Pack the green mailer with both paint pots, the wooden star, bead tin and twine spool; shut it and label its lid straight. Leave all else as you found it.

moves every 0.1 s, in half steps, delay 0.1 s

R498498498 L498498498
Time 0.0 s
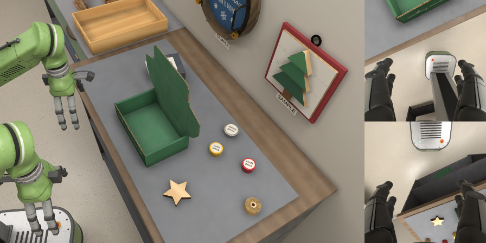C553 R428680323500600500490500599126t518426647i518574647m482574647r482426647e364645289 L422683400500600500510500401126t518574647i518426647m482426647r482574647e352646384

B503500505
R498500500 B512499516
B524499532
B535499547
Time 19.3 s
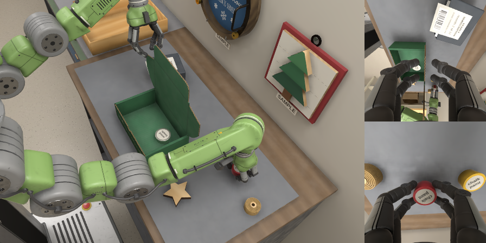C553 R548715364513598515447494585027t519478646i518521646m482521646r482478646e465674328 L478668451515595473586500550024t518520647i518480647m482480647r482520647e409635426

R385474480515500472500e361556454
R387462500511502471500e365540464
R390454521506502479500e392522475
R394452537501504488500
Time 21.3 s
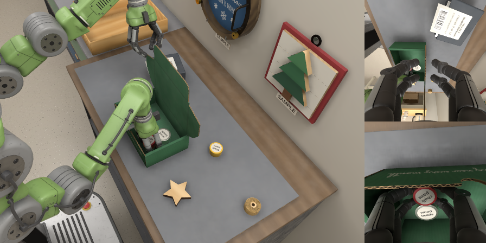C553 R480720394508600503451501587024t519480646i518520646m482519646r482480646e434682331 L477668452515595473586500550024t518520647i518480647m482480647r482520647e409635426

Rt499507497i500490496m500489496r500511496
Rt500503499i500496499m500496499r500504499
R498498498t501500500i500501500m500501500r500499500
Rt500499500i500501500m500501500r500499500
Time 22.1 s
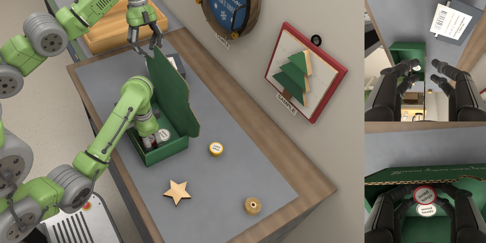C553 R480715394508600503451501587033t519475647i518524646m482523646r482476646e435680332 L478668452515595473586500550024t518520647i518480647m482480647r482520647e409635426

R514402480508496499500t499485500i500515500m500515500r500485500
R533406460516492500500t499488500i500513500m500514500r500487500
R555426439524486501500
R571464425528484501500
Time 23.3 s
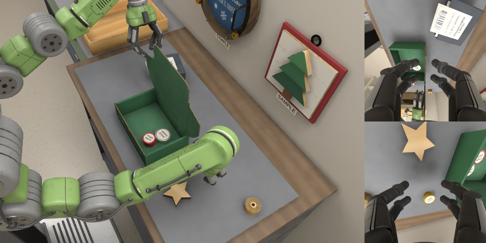C553 R529700360493594532437471572064t518460647i518540647m482540646r482460647e463668323 L478667451515595473586500550024t518520647i518480647m482480647r482520647e409635426

R569510570479502511500
R535516603480504504500
R510520612484504500500
R494524595490502499500
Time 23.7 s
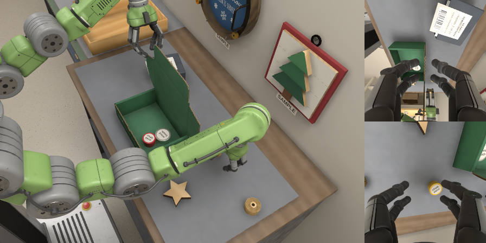C553 R539704377487597520439477576064t518460647i518540647m482540646r482460647e477661336 L478668452515595473586500550024t518520647i518480647m482480647r482520647e409635426

R488522570494502499500
R490516537
R494506515
Re492466499
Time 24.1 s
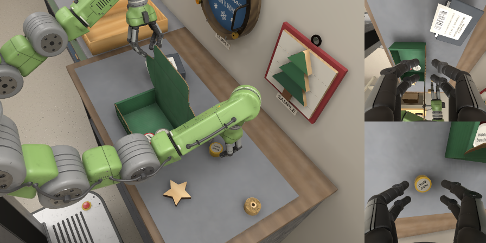C553 R538707387487598517440479577064t518460647i518540647m482540646r482460647e478660342 L477668452515595473586500550024t518520647i518480647m482480647r482520647e409635426

hold
Re494462497
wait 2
Re494460497
R496496498
hold
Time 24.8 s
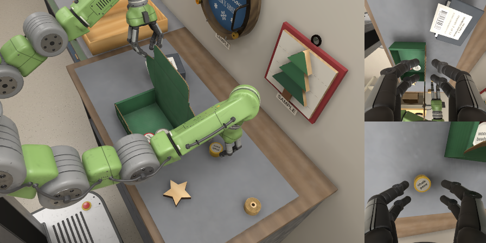C553 R538707387488598517440479577064t518460647i518540647m482540646r482460647e477661342 L478668452515595473586500550024t518520647i518480647m482480647r482520647e409635426

R498498498
hold
R498506498t500505500i500495500m500495500r500505500
R496522498
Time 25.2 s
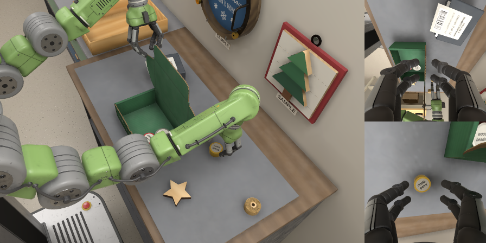C553 R538708387488598517440479577062t518461647i518539647m482539646r482461647e477661342 L478668452515595473586500550024t518520647i518480647m482480647r482520647e409635426

R494536499t500505500i500495500m500495500r500505500
R496540498t500505500i500495500m500495500r500505500
R496538498t500505500i500495500m500495500r500505500
R496530498t500505500i500495500m500495500r500505500
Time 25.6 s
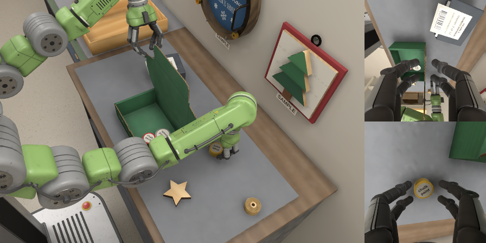C553 R537716387488598517440479577049t518468647i518533647m482533646r482467647e476664341 L478668452515595473586500550024t518520647i518480647m482480647r482520647e409635426

R498522498t500505500i500495500m500495500r500505500
R498512500t500505500i500495500m500495500r500505500
R498506498t500505500i500495500m500495500r500505500
Rt500505500i500495500m500496500r500505500
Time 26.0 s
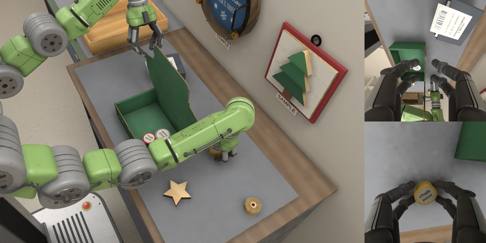C553 R537720387488598517440479577037t518474647i518527647m482527646r482473647e476665341 L478668452515595473586500550024t518520647i518480647m482480647r482520647e409635426

Rt500505500i500495500m500496500r500505500
Rt500505500i500495500m500496500r500505500
Rt500505500i500495500m500499500r500502500
R498498500t500501500i500495500m500501500r500499500
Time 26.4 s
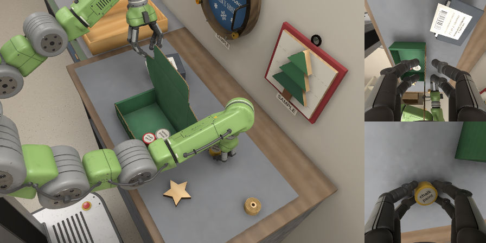C553 R537720387488598517440479577027t518479647i518522647m482526647r482476647e476666341 L478668452515595473586500550024t518520647i518480647m482480647r482520647e409635426

Rt500504498i500493498m500492498r500508498
R499486494t500508497i500488496m500486496r500514496
R500462486502500498500t500510496i500487495m500484495r500516495
R500444464501498494500m500486496
R497442430503496488500t500509497i500487496m500486496r500516495
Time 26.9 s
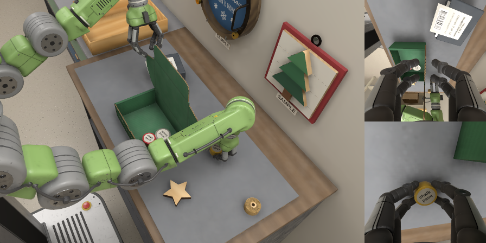C553 R537715385489598518439479577023t519481646i518520646m482523646r482477647e475665339 L478668452515595473586500550024t518520647i518480647m482480647r482520647e409635426

R489448407506496483500t500510497i500486495m500484495r500518494
R468454399509496479500t500511496i500484494m500482494r500520492
R441458416509498479500t500511496i500483494m500480494r500521492
R414456456510502485500
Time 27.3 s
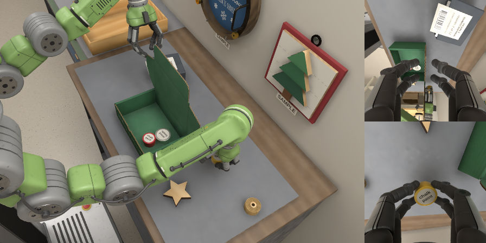C553 R534704367502597523435484574021t519482646i518519646m482523646r482478646e461672327 L478668451515595473586500550024t518520647i518480647m482480647r482520647e409635426

R399456500511504493500t499511496m500481493
R395464533508506499500
R398474553504506503500
R401482564503506506500
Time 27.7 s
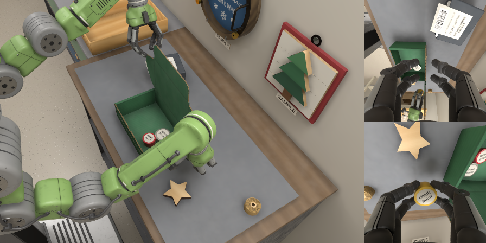C553 R513696368509595529437483576019t519483646i518518646m482523646r482478646e445676324 L477667452515595473586500550024t518520647i518480647m482480647r482520647e409635426

R406492572501506510500
R409500580497506512500
R413506583495506513500
R418514587495506513500
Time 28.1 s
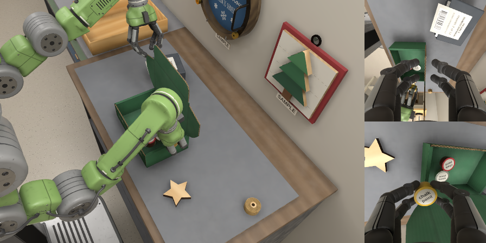C553 R494695384505596528442480579019t519483646i518518646m482523646r482478646e439677327 L478668452515595473586500550024t518520647i518480647m482480647r482520647e409635426

R422522586494504515500
R426532586494504515500
R431544581494506515500
R438558574494504513500
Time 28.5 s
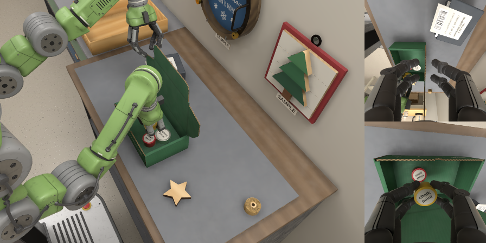C553 R476702404496597522448479583019t519483646i518518646m482522646r482478646e439679336 L477668452515595473586500550024t518520647i518480647m482480647r482520647e409635426

R453564558493504511500
R468560538
R482552520500502504500
R491544507
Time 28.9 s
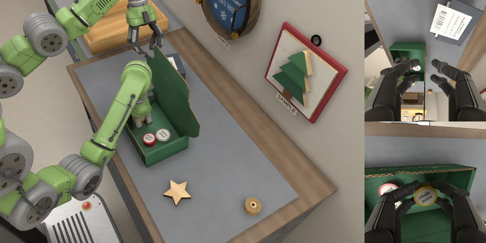C553 R468714413491598518450480584019t519483646i518518646m482522646r482478646e438685340 L477668452515595473586500550024t518520647i518480647m482480647r482520647e409635426

R496530500t499510496i501486494m501482494r501522491
R498512500t499508497i501489496m501485495r501519493
R500502500500500500500t499506498i501492497m501488497r501515495
Ri501492497m501487496r501516494
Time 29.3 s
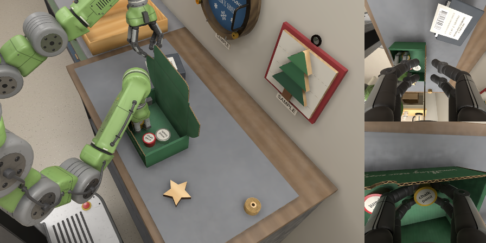C553 R468719414490598519451479584020t519482646i518518646m482523646r482478646e438686340 L477668452515595473586500550024t518520647i518480647m482480647r482520647e409635426

Ri501491497m501486496r501516494
Ri501491497m501486496r501516494
R500498496
R501498494
hold
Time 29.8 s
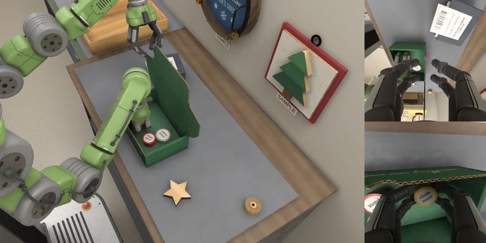C553 R468719414490598519451479585020t519482646i518519646m482523646r482478646e438686340 L477668452515595473586500550024t518520647i518480647m482480647r482520647e409635426

hold
hold
Rt500503499i501495498m501492498r501509497
Rt500501500i500499500m500499500r500501500
R500496498t500499500i500501500m500501500r500499500
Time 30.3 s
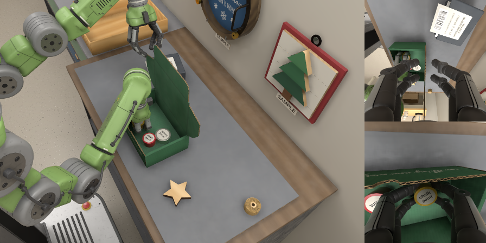C553 R468719413490598519451479585022t519482646i518519646m482524646r482477647e438686340 L477668452515595473586500550024t518520647i518480647m482480647r482520647e409635426

R500490496t500498500i500501500m500501500r500499500
R501472494t500498500i500502500m500502500r500498500
R507450489500498498500t500497500i500503500m500502500r500498500
R520430469501496494500t499490500i500510500m500508500r500492499
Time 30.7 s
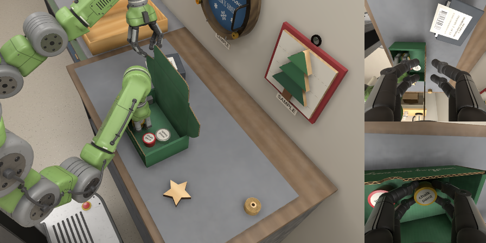C553 R469713412491598519450479584027t519479646i518522646m482526646r482474647e438684340 L477668452515595473586500550024t518520647i518480647m482480647r482520647e409635426

R536422447501496490500t499485500i500514500m500513500r500487499
R552432429501494488500t500482500i500517500m500516500r500484499
R560448416500494486500m500511500r500490500
R568464409498494486500m500504500
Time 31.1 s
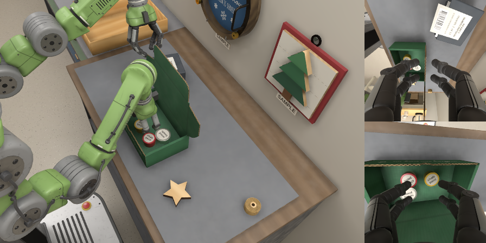C553 R479699399499598520445483582062t519460646i518538646m482541646r482460646e439677334 L477668452515595473586500550024t518520647i518480647m482480647r482520647e409635426

R569474407498494484500
R571484405498496484500
R573490404496498486500
R573492406495498489500
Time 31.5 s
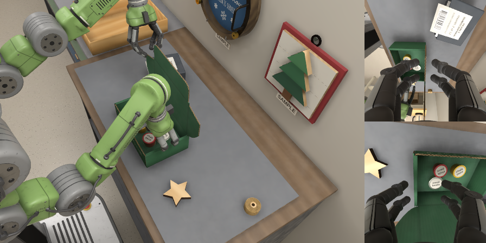C553 R495695380508598520441489580066t519459646i518541646m482542646r482459646e438674326 L477668452515595473586500550024t518520647i518480647m482480647r482520647e409635426

R573496406495500491500
R575500408495504493500
R580504410495506493500
R585508417494506497500
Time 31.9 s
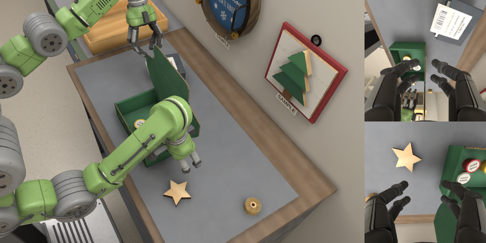C553 R511695360513598517442494581066t519459646i518541646m482542646r482459646e443673323 L477668452515595473586500550024t518520647i518480647m482480647r482520647e409635426

R592512424492508499500
R599516434492508501500
R602522443492508501500
R605524451492506503500
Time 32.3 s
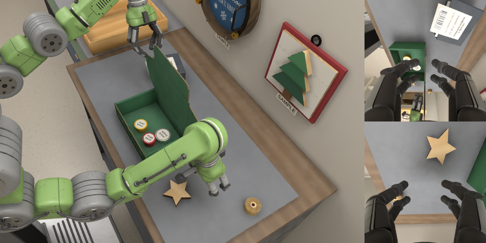C553 R532698346512599511446497584066t519459646i518541646m482542646r482459646e457671322 L478668452515595473586500550024t518520647i518480647m482480647r482520647e409635426

R608526459494506503500
R607528465494504501500
R601528470494504501500
R580528478496502500500
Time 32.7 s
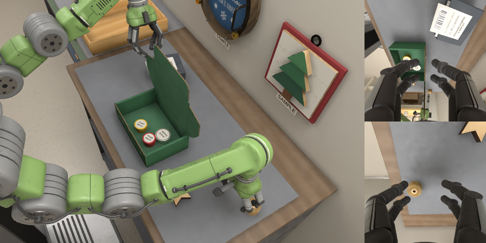C553 R554705339509599506449499586066t519459646i518541646m482542646r482459646e476666322 L478668452515595473586500550024t518520647i518480647m482480647r482520647e409635426

R557526487498502500500
R528516495
hold
hold
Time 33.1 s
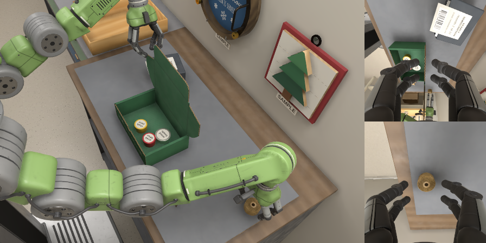C553 R562709337508600506449499586066t519459646i518541646m482542646r482459646e482663322 L478668451515595473586500550024t518520647i518480647m482480647r482520647e409635426

hold
hold
hold
R498500502
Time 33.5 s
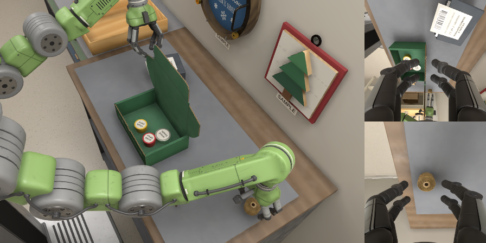C553 R562709337509599506449500586066t519459646i518541646m482542646r482459646e482663322 L478668451515595473586500550024t518520647i518480647m482480647r482520647e409635426

hold
R498498502
hold
hold
Re492462501
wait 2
R496516500t500505500i500495500m500495500r500505500
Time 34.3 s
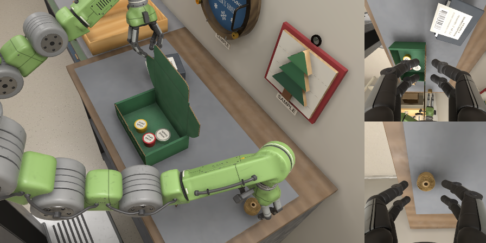C553 R562709337509599506449500586066t519459646i518541646m482542646r482459646e482663323 L478668451515595473586500550024t518520647i518480647m482480647r482520647e409635426

R494532501
R494542499t500505500i500495500m500495500r500505500
R496538498t500505500i500495500m500495500r500505500
R496534500i500495500m500495500r500505500
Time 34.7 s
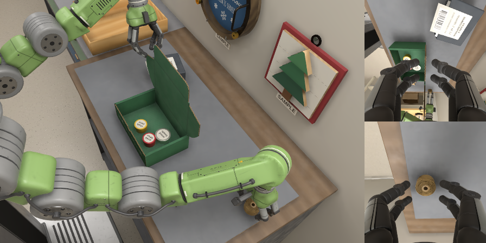C553 R562716337509599506449500586056t519464646i518536646m482537647r482463646e481666322 L478668451515595473586500550024t518520647i518480647m482480647r482520647e409635426

R496524500t500504500i500495500m500495500r500505500
R496516500t500504500i500495500m500495500r500505500
R498508498t500504500i500496500m500495500r500505500
R498502500t500504500i500496500m500495500r500505500
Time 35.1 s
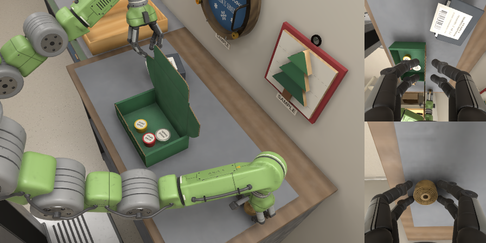C553 R562721337509599506450500586045t519469646i518530646m482531647r482469646e480667322 L478668451515595473586500550024t518520647i518480647m482480647r482520647e409635426

Rt500504500i500496500m500495500r500505500
Rt500504500i500496500m500495500r500505500
Rt500504500i500496500m500495500r500505500
Rt500504500i500496500m500495500r500505500
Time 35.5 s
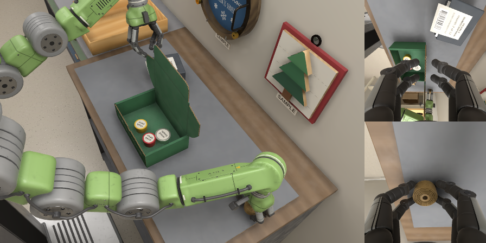C553 R562721338509599506450499586039t519474646i518529646m482525647r482475646e480667322 L477668452515595473586500550024t518520647i518480647m482480647r482520647e409635426

Rt500504500i500495500m500499500r500501500
R496496498t500499500r500499500
R487476506i500495500
R472450516500500498500i500495500
